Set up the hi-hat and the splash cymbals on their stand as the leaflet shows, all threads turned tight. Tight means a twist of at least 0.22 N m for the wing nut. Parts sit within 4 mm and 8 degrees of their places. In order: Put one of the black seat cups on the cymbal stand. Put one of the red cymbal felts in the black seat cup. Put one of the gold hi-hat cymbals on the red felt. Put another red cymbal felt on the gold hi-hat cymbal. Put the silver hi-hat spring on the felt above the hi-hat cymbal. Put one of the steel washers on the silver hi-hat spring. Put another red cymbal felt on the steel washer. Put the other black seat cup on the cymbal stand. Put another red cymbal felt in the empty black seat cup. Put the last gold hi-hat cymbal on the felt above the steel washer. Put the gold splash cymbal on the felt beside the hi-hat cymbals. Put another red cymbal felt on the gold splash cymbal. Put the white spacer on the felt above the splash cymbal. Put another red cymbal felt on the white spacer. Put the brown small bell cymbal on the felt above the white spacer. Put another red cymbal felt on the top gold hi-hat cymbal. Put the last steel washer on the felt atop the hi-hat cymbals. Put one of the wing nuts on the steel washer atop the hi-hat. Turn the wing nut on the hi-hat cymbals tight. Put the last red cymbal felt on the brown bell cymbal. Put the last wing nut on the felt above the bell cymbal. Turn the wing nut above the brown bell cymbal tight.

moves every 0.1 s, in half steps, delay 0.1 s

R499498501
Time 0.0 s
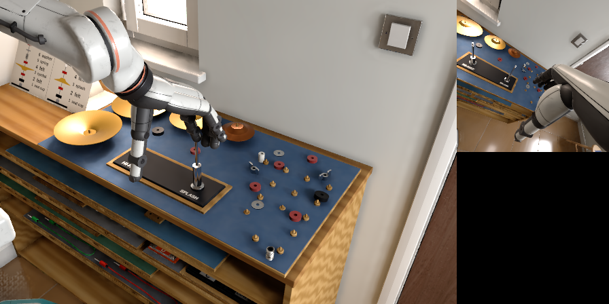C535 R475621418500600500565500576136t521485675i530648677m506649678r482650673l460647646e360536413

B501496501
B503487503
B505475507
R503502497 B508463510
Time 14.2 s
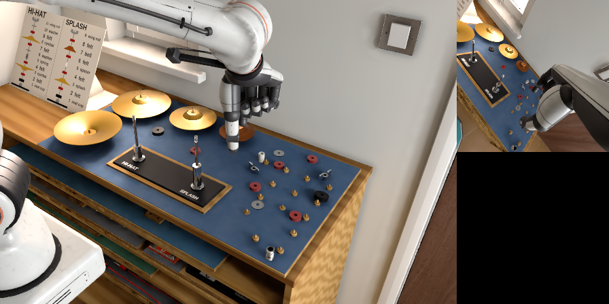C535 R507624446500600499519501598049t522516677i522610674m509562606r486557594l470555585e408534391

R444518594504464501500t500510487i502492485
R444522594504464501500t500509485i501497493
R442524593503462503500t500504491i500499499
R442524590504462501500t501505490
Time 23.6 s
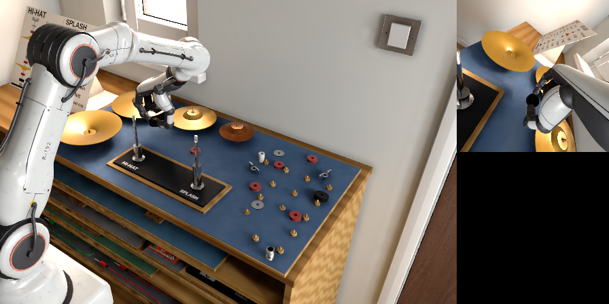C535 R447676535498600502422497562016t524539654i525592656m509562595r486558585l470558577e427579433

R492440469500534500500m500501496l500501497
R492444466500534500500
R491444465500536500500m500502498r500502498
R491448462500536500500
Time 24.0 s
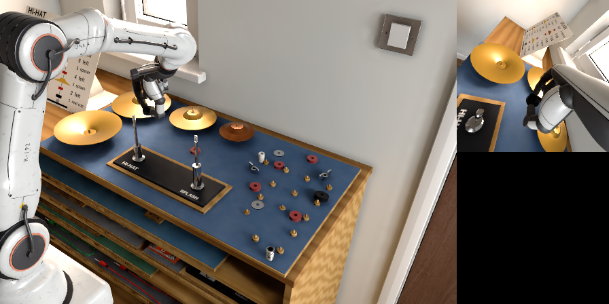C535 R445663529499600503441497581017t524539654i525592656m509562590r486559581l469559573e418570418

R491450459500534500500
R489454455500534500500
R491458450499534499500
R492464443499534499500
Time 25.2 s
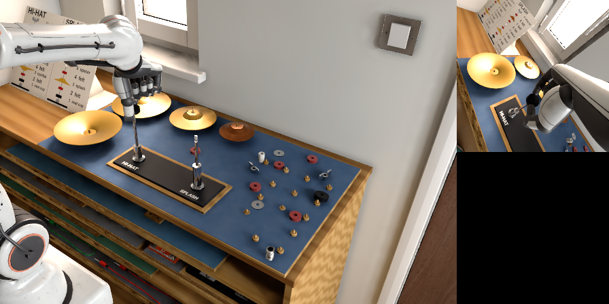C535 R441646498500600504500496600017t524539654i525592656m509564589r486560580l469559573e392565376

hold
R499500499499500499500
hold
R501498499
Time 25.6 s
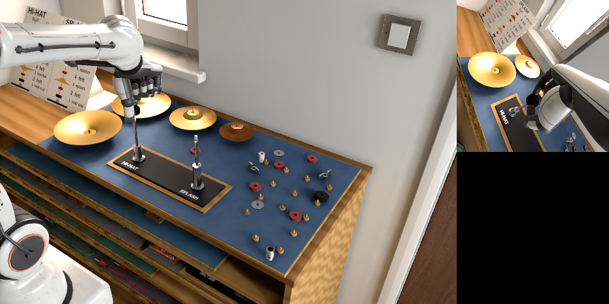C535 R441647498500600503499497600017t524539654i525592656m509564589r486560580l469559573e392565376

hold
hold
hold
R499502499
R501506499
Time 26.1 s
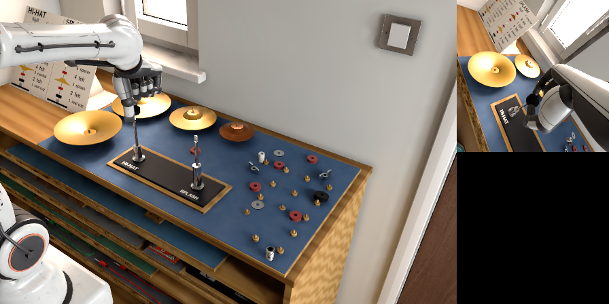C535 R441646498500600503499497600017t524539654i525592656m509564589r486560580l469559573e392565377

R501510499
R501510499
R501508499
R501508499
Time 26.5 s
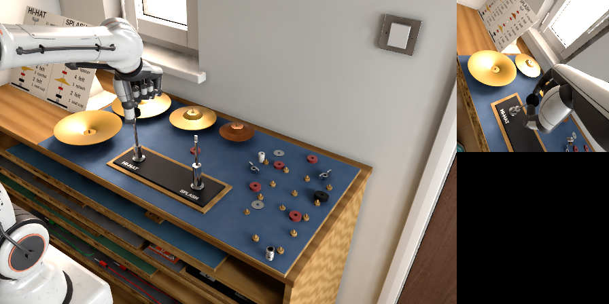C535 R441648498500600503499497600017t524539654i525592656m509564589r486560580l469559573e392565377

R499508499
R499508499
R501506499
hold
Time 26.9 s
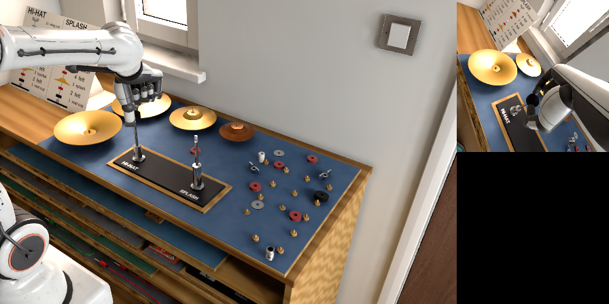C535 R441650498500600503499497600017t524539654i525592656m509564589r486560580l469559573e393565377

hold
R500528500
R500558500
R501578499
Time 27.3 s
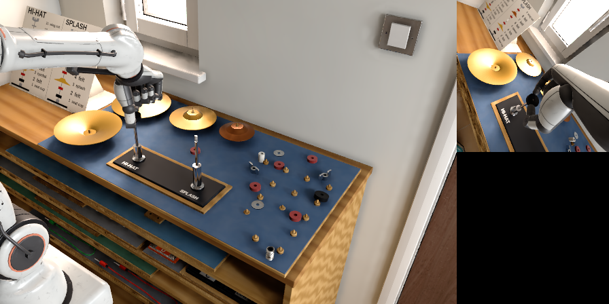C535 R441653498501600503499497600017t524539654i525592656m509564589r486560580l469559573e393565378

R500580497501502501500
R500568497
R501550499
R501524499501500499500
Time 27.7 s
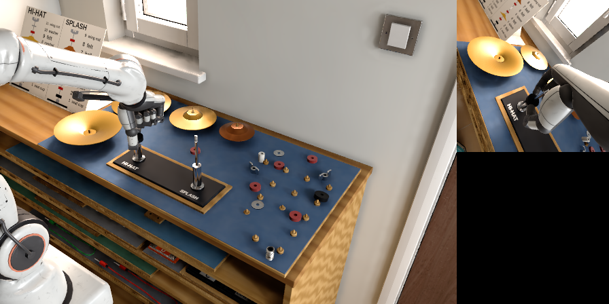C535 R441669498499600503500497600017t524539654i525592656m509564589r486560580l469559573e396564383

hold
hold
hold
Rt500504498i500496499r500501499
R501496499t500501500i500499500
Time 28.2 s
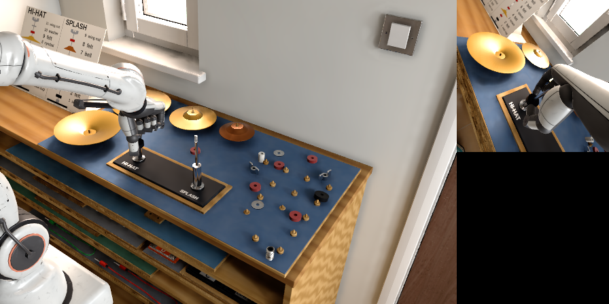C535 R441673498500600503500497600017t524539654i525592656m509564589r486560580l469559573e397564384

R501494499t500499500i500501500r500499500
R506494500t500498500r500499500
R528494506500502500500t500498500i500502500
R554494515500506500500t500497500i500503500
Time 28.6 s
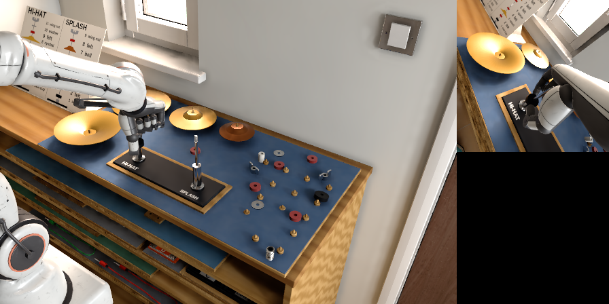C535 R441672498500600503500497600019t524538654i524593656m509564589r486560580l469559573e397564384

R576502526500514500500t499496500i499505500m500499503r500499502l500499502
R589512536500522500500t499497500m500499508r500499506l501497504
R591526539500526500500t500499500m500499508r500499505l501497507
R589534536501528499500i500501500m500500509r500499509l501499505
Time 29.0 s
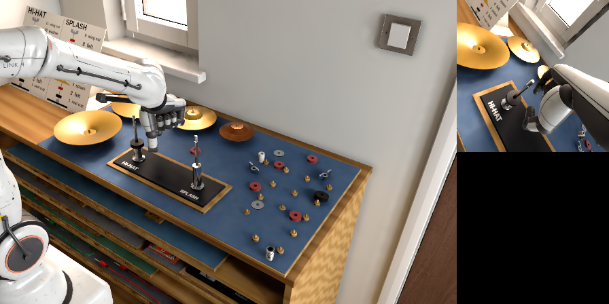C535 R457673503500600503510497599025t523534654i524598656m509563593r486559582l469558575e404564394

R583536531501524499500m500500508l500499503
R576534526503520497500m500499507r500499506l500500502
R558526516501512496500l500500502
R535514507501506496500r499500503l501500502
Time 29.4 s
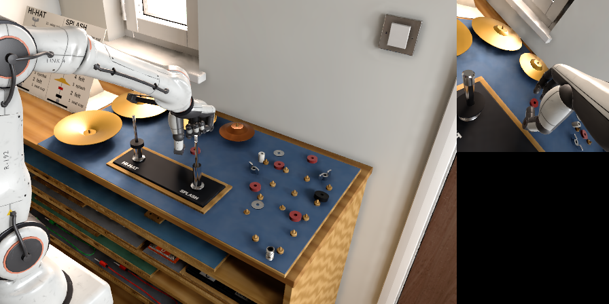C535 R475680511499600502527498596025t524534654i524598656m509562604r486557591l469556580e414566406

R520506503l501500502
Rl500500503
R501500499l500500502
Rl500500502
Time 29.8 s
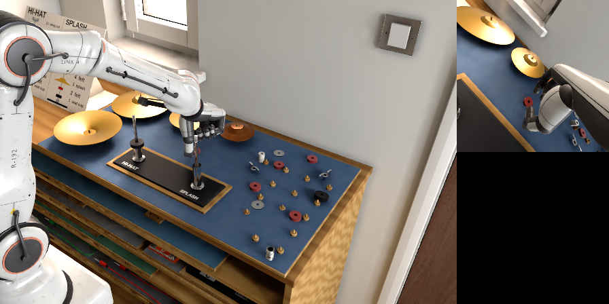C535 R480683512501600503530497595024t524534654i524598656m509561605r486557594l470556583e417567409

hold
hold
hold
R499508501t500502500
R497518503t500505499i500497499m500500499r500500498l501500499
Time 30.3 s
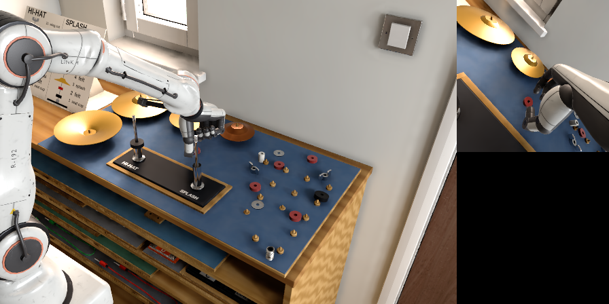C535 R481683512501600503530497595024t524534654i524598656m509561605r485557594l469556585e417567409

R497524500t500503500i500498500m500500501r501500500l501500500
R499522499t500502500i500498500m500501500
R501514499t501505499i501495499m500500496r500500497l500500497
Rt500499500i500499500m500501500r499500500l500499500
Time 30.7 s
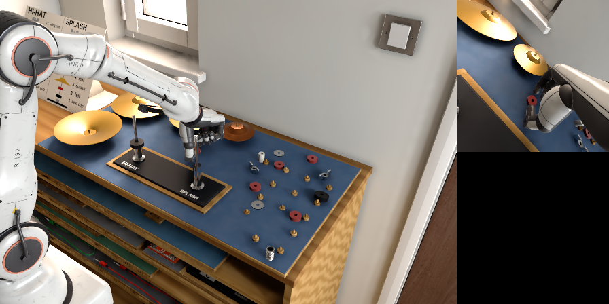C535 R480688513501600503530497595020t524538654i524596656m509562605r486557594l470556584e419568411

R499500499t500503499i500496499m500500498r499500498l500500498
Rt500503499i500496499m500500495r500500496l501501496
Rt500502500i500497500m500500495l501501496
Rt500502500i500498500m500500495r500500496l501501496
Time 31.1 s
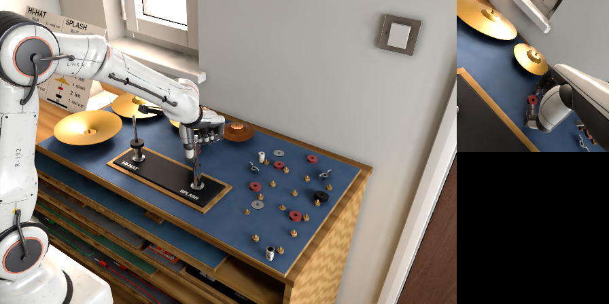C535 R480688513501600503530497595014t524541653i525591655m509562600r486557590l470556580e419568412

R500500497t500502500i500499500m500500496r500501496l501501497
Rt500502500i500498500m500500496r500501496l501501497
Rm500500496r500501496l500501497
Rt500502500i500498500m500501496r500501497l500501497
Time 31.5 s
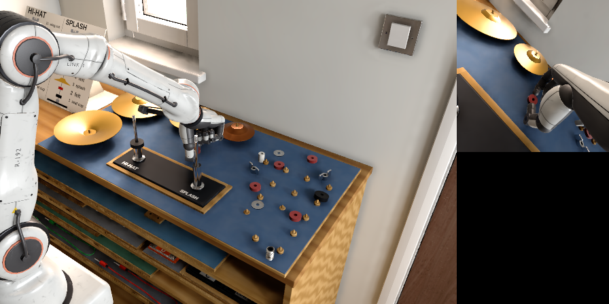C535 R480688513501600503530497595012t524543653i525590655m509562595r486558585l470558576e419568412

R499498499i500498500
R499494499r499502498
R496484499t500502500i500498500
R475466491500498500500t500503500i500497500
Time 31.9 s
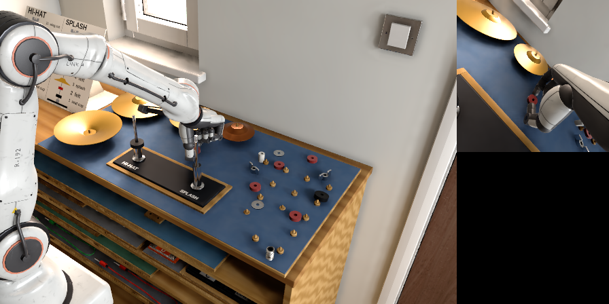C535 R480688513501600503530497595011t524544653i525589656m509563591r486559582l470558574e419568411

R452446482500494500500
R439426481500492500500
R437416481500490500500t501504499i501497498
R439410481499488501500
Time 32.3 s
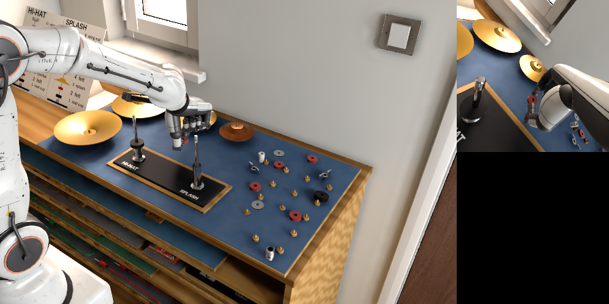C535 R470675510502600504526496597010t524544654i525589656m509563591r485560582l469558574e411565403

R441406479499486501500i501497499
R441404479499486501500
R438412477497486503500
R431428469499488504500
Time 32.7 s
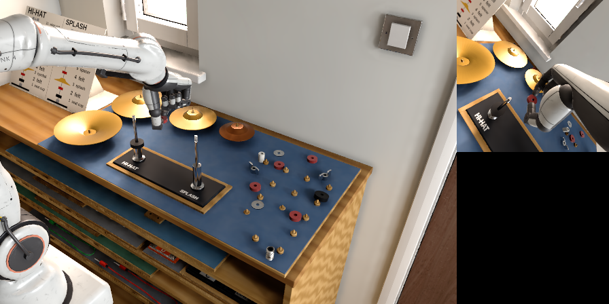C535 R457655505502600504516496599009t525545654i525588656m509563591r485560582l469558574e400564389

R428450467500490503500
R442474472499492501500
R461494480
R480502488
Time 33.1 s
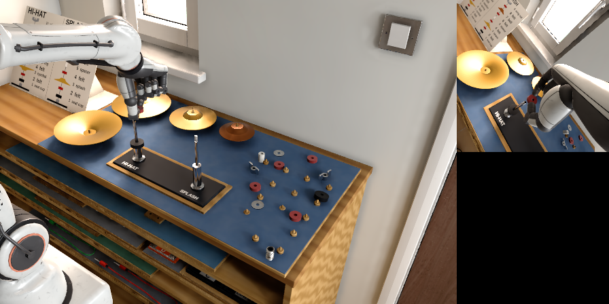C535 R443646499502600504510496599009t525545654i525588656m509563591r485560582l469558574e393565377

R490502493
hold
hold
hold
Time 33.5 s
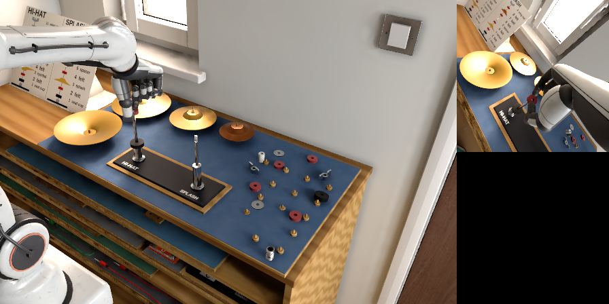C535 R441647498501600503510497599009t525545654i525588656m509563591r485560582l469558574e391566374

hold
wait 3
R500502500
R501506499
R504510499
